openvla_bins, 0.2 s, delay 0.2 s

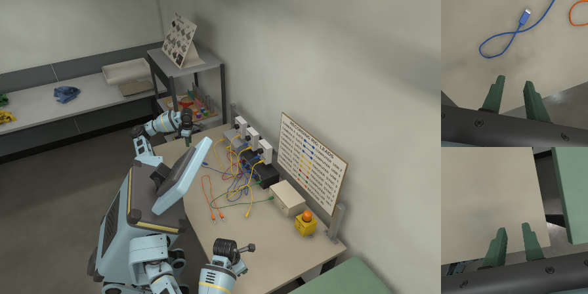R 89 501 1233, 35 62 70, 45 55 -71, 25. L -200 -25 1878, -1 77 64, -25 61 -75, 31. Base. Camera 1310, -4 -78 -63

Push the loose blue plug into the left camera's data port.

128 128 128 128 128 128 57 136 134 132 120 151 114 71 128 128 128
